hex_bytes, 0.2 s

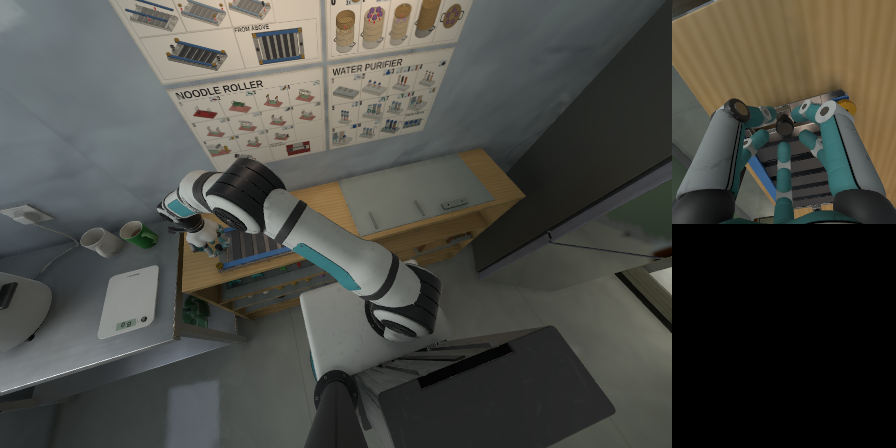R -452 775 365, 0 100 0, 81 0 58, 40, tips 0 -28 146, 26 -8 146, 17 23 146, -16 23 146, -26 -9 147. Base. Camera 1631, 0 86 51, 100 0 0

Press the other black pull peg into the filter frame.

78E7DF69B800800800B5D8007C57FF83E7F17FE81882C8017D78347FE7C67EA7FD800800800
